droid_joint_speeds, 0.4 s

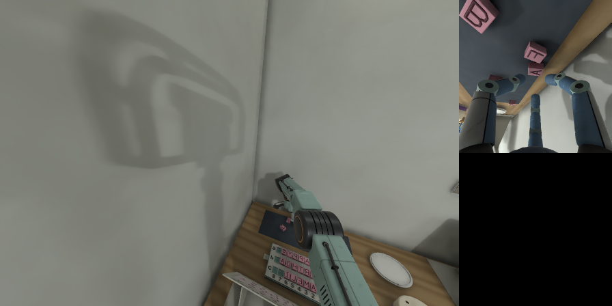R joints 9 67 36 -26 70 39, 653 -225 45, -6 -43 -90, 79 -57 22, 38, tips 0 -27 146, 23 13 147, -23 13 146. Torso joints 261. Base. Camera 65 203 742, 90 -7 -44, -7 -100 0

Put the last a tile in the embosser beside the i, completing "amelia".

[0.00, 0.06, 0.00, -0.01, -0.05, 0.03, 0.73, 0.000, 0.000, 0.000, 0.000, 0.000, 0.000, 0.000, 0.000, 0.000, 0.000, 0.000, 0.000, 0.000]
